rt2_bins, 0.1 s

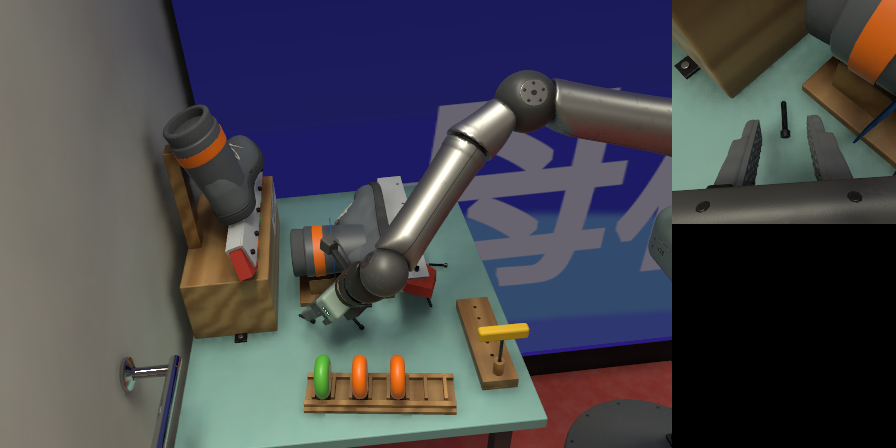R 779 -36 49, 53 -47 -71, -67 -74 0, 36. Base. Camera 750 792 833, -2 -81 -58, -99 8 -7

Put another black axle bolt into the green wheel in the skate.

0 130 127 121 128 128 126 200 128 128 128
